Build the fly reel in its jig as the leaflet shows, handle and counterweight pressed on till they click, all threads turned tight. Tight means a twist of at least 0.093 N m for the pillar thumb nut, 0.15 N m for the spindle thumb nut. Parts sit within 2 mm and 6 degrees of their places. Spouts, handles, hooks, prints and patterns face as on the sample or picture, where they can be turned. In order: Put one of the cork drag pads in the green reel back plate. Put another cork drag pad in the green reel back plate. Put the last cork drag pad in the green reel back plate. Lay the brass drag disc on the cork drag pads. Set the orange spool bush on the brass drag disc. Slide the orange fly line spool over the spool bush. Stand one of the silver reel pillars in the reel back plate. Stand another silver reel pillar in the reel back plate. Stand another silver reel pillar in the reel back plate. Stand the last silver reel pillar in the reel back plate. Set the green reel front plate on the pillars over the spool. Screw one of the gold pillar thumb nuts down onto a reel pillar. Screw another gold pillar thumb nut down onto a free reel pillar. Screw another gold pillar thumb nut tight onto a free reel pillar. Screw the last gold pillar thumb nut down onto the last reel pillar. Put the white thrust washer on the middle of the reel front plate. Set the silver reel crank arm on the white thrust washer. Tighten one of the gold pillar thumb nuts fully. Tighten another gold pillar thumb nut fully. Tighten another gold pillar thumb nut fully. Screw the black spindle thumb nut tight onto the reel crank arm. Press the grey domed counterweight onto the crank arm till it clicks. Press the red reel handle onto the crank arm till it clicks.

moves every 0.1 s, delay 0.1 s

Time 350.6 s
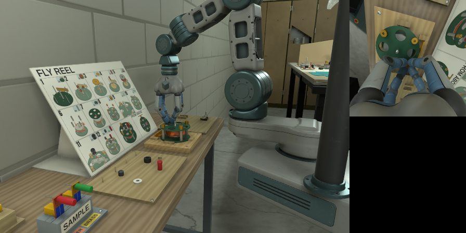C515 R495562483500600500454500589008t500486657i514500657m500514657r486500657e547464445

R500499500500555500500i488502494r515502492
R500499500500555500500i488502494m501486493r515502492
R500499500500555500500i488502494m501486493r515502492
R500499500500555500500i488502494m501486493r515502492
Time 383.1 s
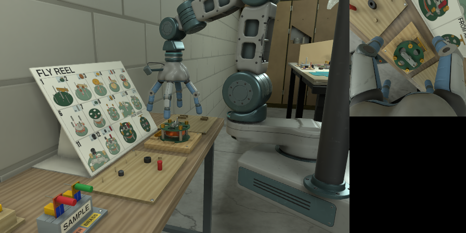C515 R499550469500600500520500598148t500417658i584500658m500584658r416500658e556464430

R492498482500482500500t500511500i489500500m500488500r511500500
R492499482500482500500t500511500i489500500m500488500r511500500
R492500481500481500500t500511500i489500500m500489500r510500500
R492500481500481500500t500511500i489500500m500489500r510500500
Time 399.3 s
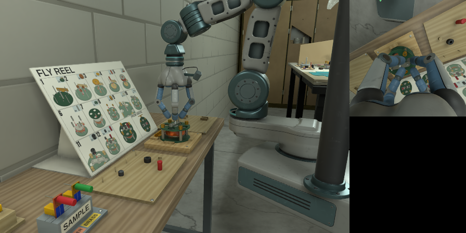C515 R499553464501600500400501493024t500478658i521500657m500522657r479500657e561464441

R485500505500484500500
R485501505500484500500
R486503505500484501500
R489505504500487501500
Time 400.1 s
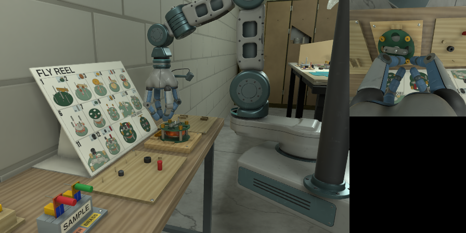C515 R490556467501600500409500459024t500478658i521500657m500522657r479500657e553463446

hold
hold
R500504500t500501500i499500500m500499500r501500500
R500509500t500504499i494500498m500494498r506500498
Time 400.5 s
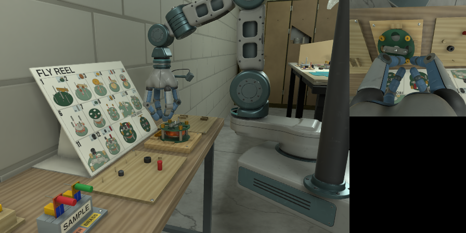C515 R490556467500600500409500459024t500478658i521500657m500522657r479500657e553463446

R500512500t500501500i499500500m500499500r501500500
R501511500
R500509500m500501501
R500507500
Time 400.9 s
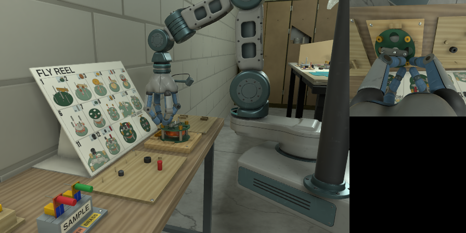C515 R490560467500600500409500459021t500480657i519500657m500520657r481500657e551464446

R500505500
hold
hold
hold
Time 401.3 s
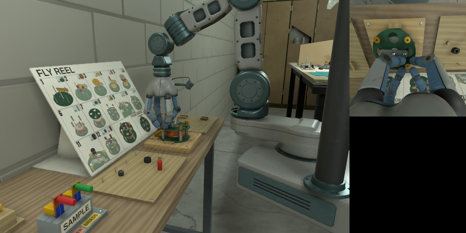C515 R490562467500600500409500459021t500480657i520500657m500520657r480500657e550464447

Rt500505500i495500500m500495500r504500500
hold
Rt500505500i495500500m500495500r505500500
Rt500505500i495500500m500495500r505500500
Rt500505500i495500500m500495500r505500500
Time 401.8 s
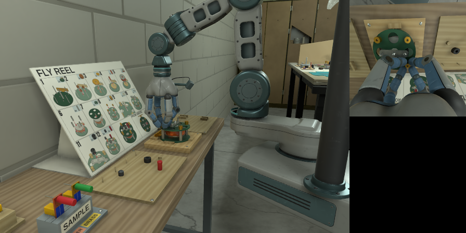C515 R490562467500600500409500459010t500485658i514500658m500515658r485500658e550464447

Rt500501500i499500500m500499500r501500500
Rt500504497i494500496m500493496r506500496
Rt500508495i488500493m500488493r512500493
R500500500t500511494i484500491m500484491r515500492
Ri485500492
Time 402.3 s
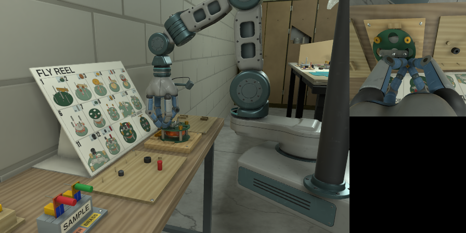C515 R490562467500600500409500459008t500486657i513500657m500513657r486500657e550464447

R500499500500505500500i486500492
R500499500500514500500
R500500500500526500500
R500500500500536500500
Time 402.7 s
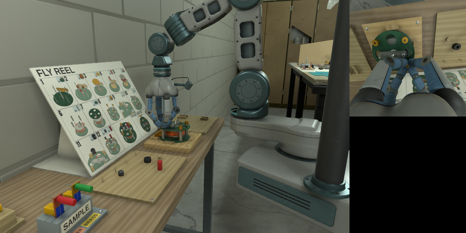C515 R490562467500600500403500478008t500486657i513500657m500513657r486500657e550464446

R500499500500541500500
R500500500500543500500
R500500500500540500500
R500500500500534500500
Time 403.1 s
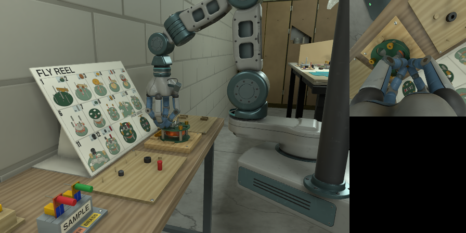C515 R490562467500600500407500536007t500487657i513500657m500513657r486500657e549464443

R500501500500524500500
R500503500500512500500
hold
R500503500
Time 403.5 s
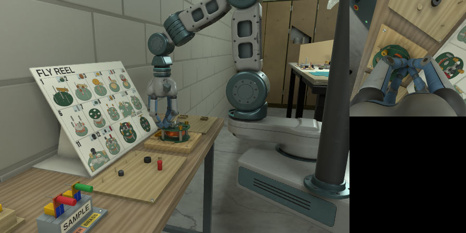C515 R490562467500600500417500556007t500487657i513500657m500513657r486500657e548464441

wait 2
Rt500511494i483500491m500481489r518500490
Rt500519489i473500482m500471480r528500481
Rt500522485i468500476m500466474r533500475
R500503500500501500500r533500475
R500503500500507500500
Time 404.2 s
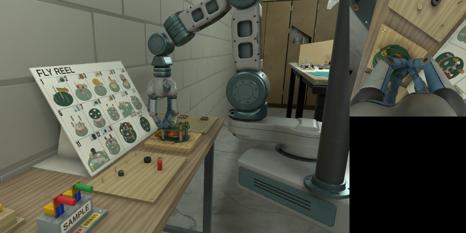C515 R490562467500600500417500556006t500488656i512500656m500513657r487500657e548464441

R500502500500515499500i468500477
R500502500500524499500
R500502500500529500500
R500502500500528500500
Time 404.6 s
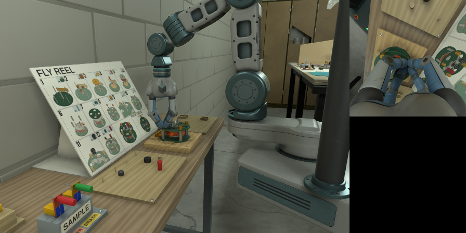C515 R490562467500600500433500575006t500487656i512500656m500512657r487500656e547464440

R500502500500523500500
R500502500500513500500
R500502500500505500500
hold
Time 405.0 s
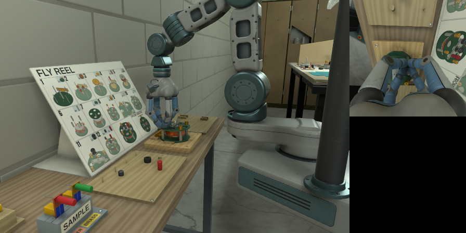C515 R489562467500600500455500589006t500488656i512500656m500512657r487500656e547464439

hold
R500502500499508500500
R500502500499516500500
R500502500500524500500
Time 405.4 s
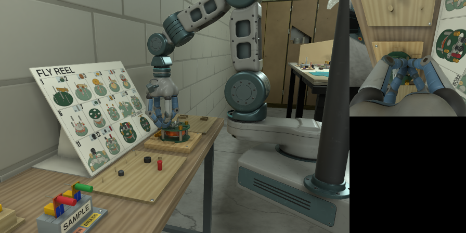C515 R489562467500600500462500592006t500487656i512500656m500513657r487500656e546464438

R500502500500529500500
R501502500500528500500
R501502500500523500500
R501503500500514499500
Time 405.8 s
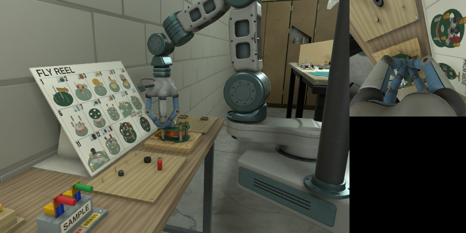C515 R489562467499600500498500600006t500487656i511500656m500513657r486500657e546464436

Rt500521487i470500478r535500474
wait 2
Rt500511494i484500490m500481489r519500489
Rt500500499i499500500m500499500r499500500
Rt500498500i502500500m500502500r498500500
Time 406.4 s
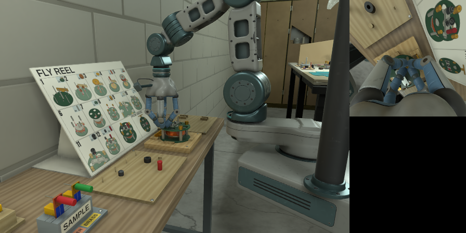C515 R489562467500600500506500600008t500486656i512500656m500513657r484500657e545464436

Rt500496500i504500500m500504500r496500500
Rt500495500i507500500m500507500r495500500
Rt500493500i508500500m500509500r493500500
Rt500495501i506500501m500509501r493500501
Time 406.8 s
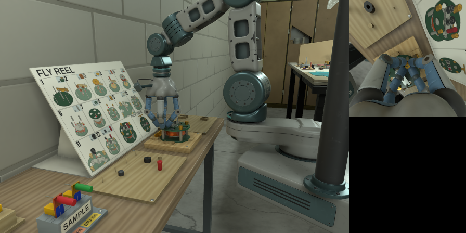C515 R489563467500600500507500600017t500481656i518500656m500517656r482500656e545464436

Rm500509502r493500502
R500500500500504500500r494500502
R500498500500510500500m500506502r494500502
R501497500500518500500m500505502r495500502
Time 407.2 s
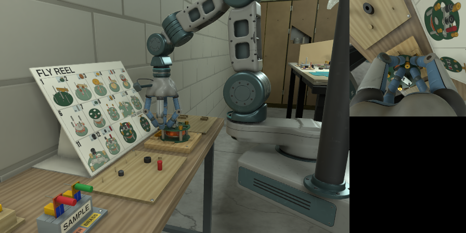C515 R489562467500600500514500599027t500478657i521500657m500524657r476500657e545464436

R501498500500525500500m500500501r500500501
R500500500500527500500m500497500r503500500
R499501500500524500500m500496499
R500500500500517500500r503500499
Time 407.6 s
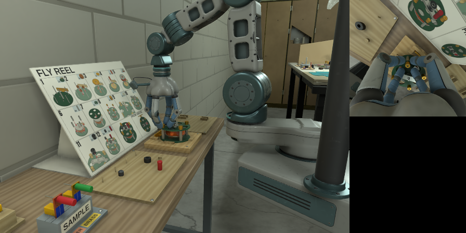C515 R490562467500600500548500588027t500478657i521500657m500524658r477500658e544464434

hold
R500500500500502501500m500499500
Rm500499500
R500500500500500500500
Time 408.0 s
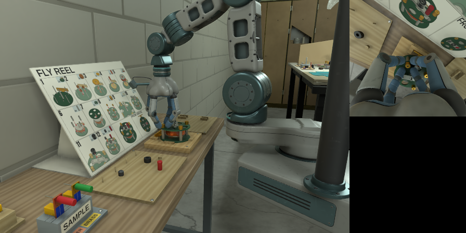C515 R489562467500600500554500584025t500478657i521500657m500522657r478500657e544464434

Rt500504500i496500500m500495500r505500500
R500500500
Rt500504500i496500500m500495500
Rt500504500i495500500m500495500r505500500
Rt500504500m500495500r505500500
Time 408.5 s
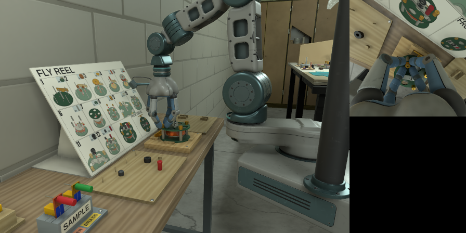C515 R489562467500600500554500584016t500482657i517500657m500517657r482500657e544464434

Rt500504500i495500500m500495500r505500500
Rt500505500i495500500m500500499r500500499
Rt500501500i499500500m500497499r502500499
Rt500503498i494500496m500491496r509500496
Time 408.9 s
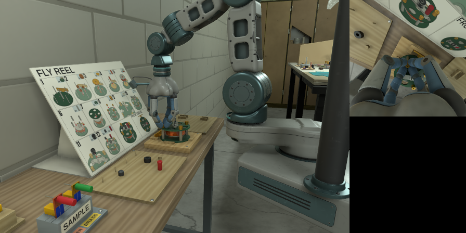C515 R489562467500600500554500584010t500486658i514500658m500515658r485500658e544464434

Rt500506496i489500493m500486493r514500493
Rr513500494
R500500500500501500500i490500495m500488494
R500501500500502500500
R500503500
R500504500
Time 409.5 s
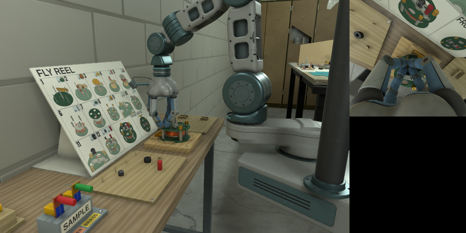C515 R489562467500600500556500583009t500487657i513500657m500514658r485500658e544464434

Rt500506497i489500494m500487493r513500493
Rt500507496i487500493m500485492r515500492
Rt500508495i486500492m500484491r516500491
Rt500508496r516500492
Rt500514492i478500486m500475485r525500485
Rt500521487i468500477m500466475r534500475
Ri467500476m500465475r535500475
Rm500465474r535500474
R501503500500504500500
R501503500500511500500
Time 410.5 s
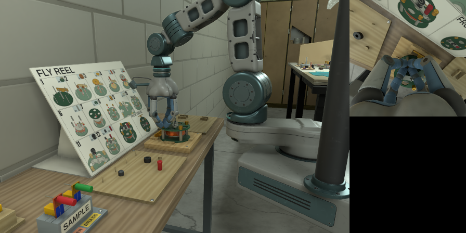C515 R489562467500600500556500583007t500488655i512500656m500513657r486500657e544464434

R501503500500519500500
R501503500500527500500
R500503500500529500500
R500503500500526500500
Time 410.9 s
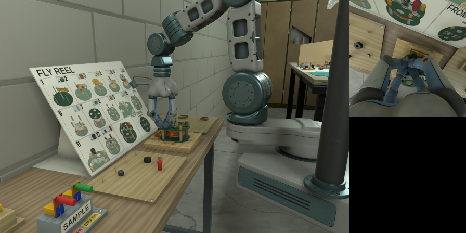C515 R490562467500600500578500562006t500488655i512500656m500513657r487500657e543464432

R500502500500518500500
R500502500500509500500
hold
hold
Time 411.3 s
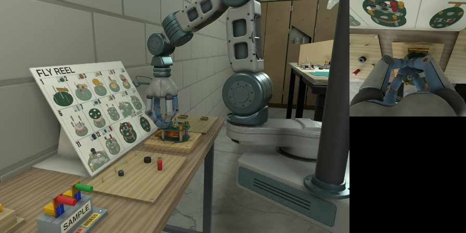C515 R490562467500600500589500545006t500488655i512500656m500513657r487500657e543464432

Rt500515491i475500483m499473482r527500482
Rt500505497i491500495m500490495r510500495
Rt500499500i501500500m500501500r499500500
Rt500497500i503500500m500503500r497500500
Rt500495500i505500500m500505500r495500500
Rt500493501i507500500m500508500r493500500
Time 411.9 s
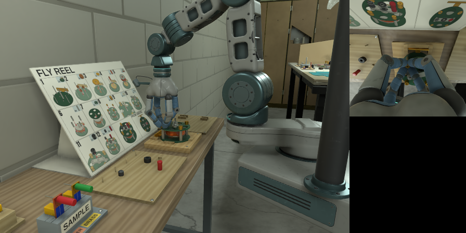C515 R490562467500600500589500545011t500485656i515500657m500515657r485500657e543464432

Rm500509501r492500501
Ri506500501m500509501r492500501
Rt500499501i506500502r493500502
R500498500m500506502r494500502
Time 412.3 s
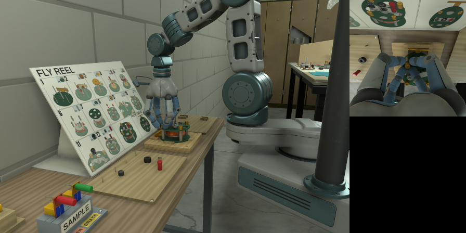C515 R489563467500600500590500545023t500479657i520500656m500521656r479500656e543464432

R500494500
R500490500i501500501m500499501r499500501
R501488499i499500500m500497500r503500500
R500488500i498500499m500496499
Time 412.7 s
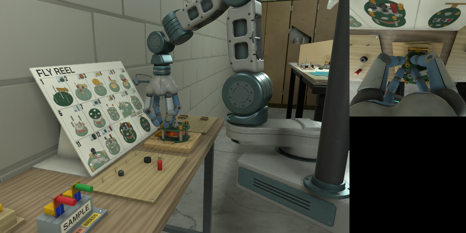C515 R490560467500600500590500545027t500479657i524500658m500525658r475500658e544464431

R500490500499498500500
R500495500499488500500
R500499500500475500500i499500500m500499500
R500500500500461500500
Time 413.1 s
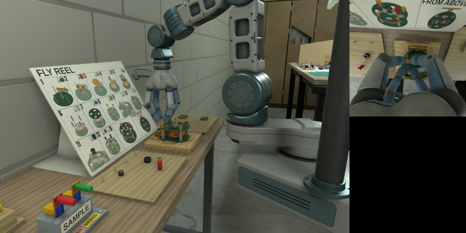C515 R490556467500600500584500555024t500479657i522500657m500522657r478500658e546464431

R500500500500451500500
R500500501500446500500
R500500501500445500500
R500500500500445500500e503500506
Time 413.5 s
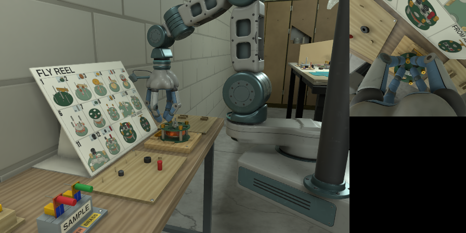C515 R489556467500600500527500596024t500479657i521500657m500522657r478500658e548463435

R500500500500445500500
R500500500500445500500
R500500501500446500500
R501500500500446500500
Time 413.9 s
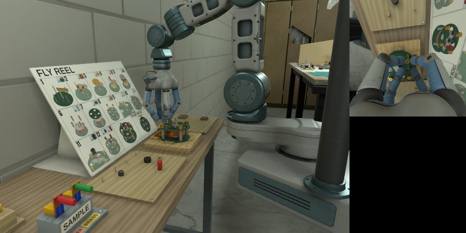C515 R489556467500600500449500586024t500479657i521500657m500522657r478500658e549463438

R500500499500446500500
R500500500500453500500
R500500501500462500500
R501496503500475500500
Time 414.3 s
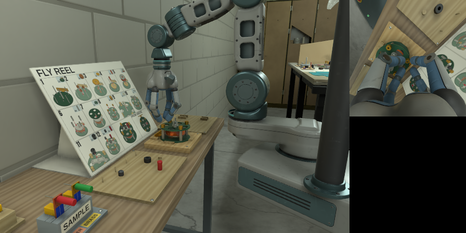C515 R490556467500600500405500531024t500479657i521500657m500522657r478500658e551463442

R502493506500486500500
R504493510500488500500
R505495513500485500500
R506497515500484500500
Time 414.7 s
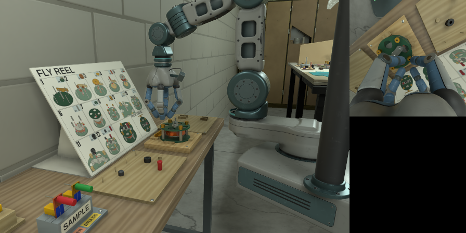C515 R491554470500600500400500506024t500479657i521500657m500522657r478500658e553463444

R506499515500484499500
R506500515500484499500
R505500515500483500500
R505501514500483500500
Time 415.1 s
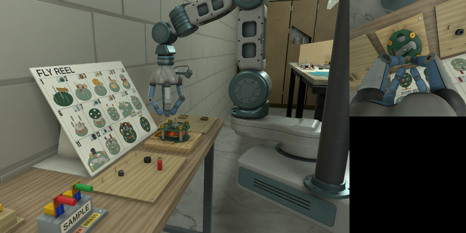C515 R493554477500600500402500482024t500479657i521500657m500522657r478500658e554463448

R505502514500484500500
R504504511500487500500
R503506508500491500500
R502505504
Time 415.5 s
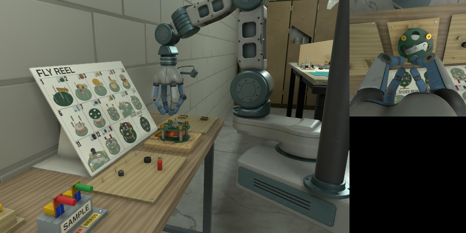C515 R495555482500600500408500461024t500479657i521500657m500522657r478500658e554464451

hold
hold
hold
R500504500t500502499i497500499m500497499r504500498
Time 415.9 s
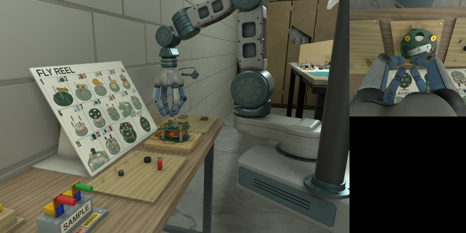C515 R495556483500600500409500459024t500479657i521500657m500522657r478500658e554464451

R500509500t500506497i492500496m500492496r509500496
R500511500t500502499i497500499m500497499r504500499
R500511500t500504498i493500497m500493497r507500497
R501510500t500506497i490500495m500490495r510500495
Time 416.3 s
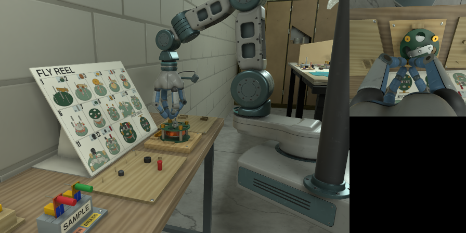C515 R495560483500600500409500459015t500482656i516500655m500516655r484500655e553464452

R501508500t500507497i489500494m500489494r511500494
R500504500t500496503i507500504m500507504r493500504
Rt500493504i509500505r491500505
Rm500508504
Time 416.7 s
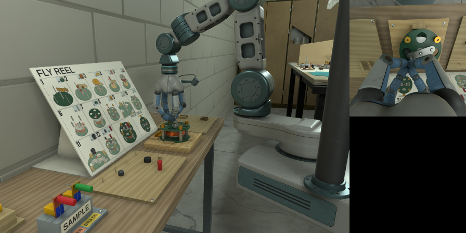C515 R495562483500600500409500459014t500483656i516500656m500516656r485500656e552464452

Ri505500502r494500502
Rr498500500
Rt500505500i496500500m500496500r505500500
Rr505500500
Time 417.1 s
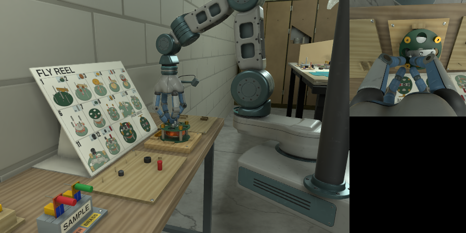C515 R495562483500600500409500459020t500481658i520500657m500519657r481500657e552464452

Rt500505500i495500500m500495500
Rt500505500i495500500m500495500r505500500
Rt500501500i495500500m500495500r505500500
Rt500502499i498500499m500498499r502500499
Rt500506497i493500496m500493496r507500496
Rt500510495i487500492m500488492r513500492
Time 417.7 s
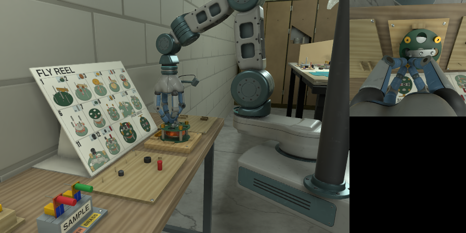C515 R495562483500600500409500459009t500486658i514500657m500514657r485500658e552464452

Rt500511494i485500491m500485491r516500491
R500500500500508500500i486500492m500486492r515500492
R500500500500519500500
R500500500500530500500t500509495
R500500500500538500500
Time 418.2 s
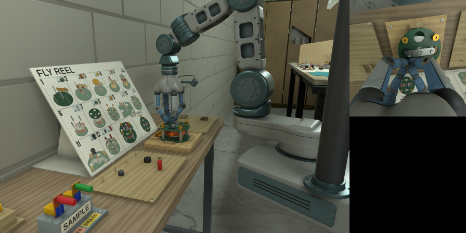C515 R495562483500600500403500477008t500487657i513500657m500514657r486500657e551464451

R500500500500542500500
R500500500500542500500
R500500500500538500500
R500501500500531500500
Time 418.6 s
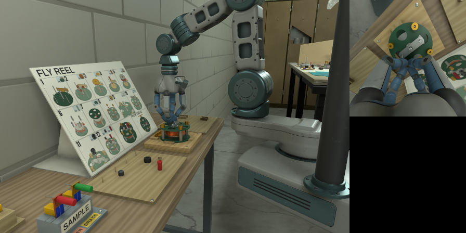C515 R495562483500600500406500535007t500487657i513500657m500513656r487500657e550464449

R500502500500519500500
R500504500
R500505500500502500500
hold
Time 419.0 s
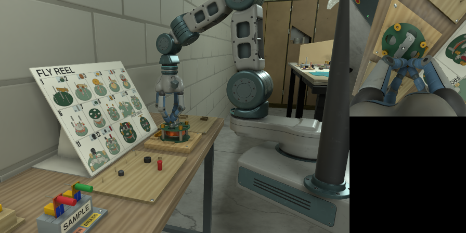C515 R495562483500600500417500555007t500487657i513500657m500513656r486500657e549464448

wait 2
Rt500511495i483500491m500483491r518500489
Rt500518489i473500482m500473482r529500480
Rt500521487i468500477m500468477r534500475
R500505500500501499500t500521486
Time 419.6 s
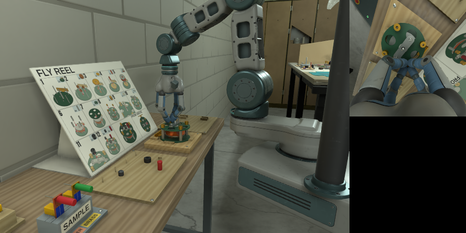C515 R495562482499600500417499556005t500489656i512500656m500512656r487500656e550464448

R500505500500507499500t500518489i472500480m500471480r530500478
R500508500500514499500t500513492i477500484m500478485r523500484
R500508500500522500500i476500483m500477484r524500483
R500508500499528500500t500497504i501500503m500502504r499500503
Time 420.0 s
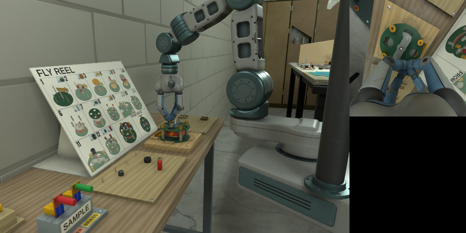C515 R495561483499600501430499571000t500492654i510500655m500509654r490500655e549464447

R500508500499527499500
R500508499499522499500t500498503r496500502
R500509499500513499500t500500503i502500501m500503501
Rt500501502i501500500
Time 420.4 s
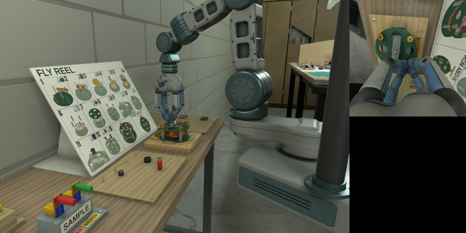C515 R496561483500600500456500590001t500492656i512500658m500512658r486500658e548464445

Rt500501502
Rt500500499i493500497m500493497r508500497
Rt500501499i490500496m500491496r510500495
Rt500497500i494500497m500495498r506500497
